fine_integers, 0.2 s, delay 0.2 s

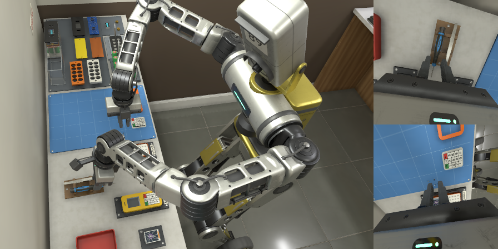R 419 -180 62, 0 0 -100, -100 9 0, 13. L 553 10 44, 26 -3 -97, -9 -100 0, 26. Base. Camera 572 534 1006, -30 -54 -78, -93 34 12
41899,-18026,6156,21206,-23161,-85,1279,55269,998,4450,30973,-1423,4069,2621,0,0,0

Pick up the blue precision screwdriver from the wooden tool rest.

41902,-18016,6122,21199,-23144,-88,1279,55123,1025,2084,30972,-1424,4069,2621,0,-1,-3
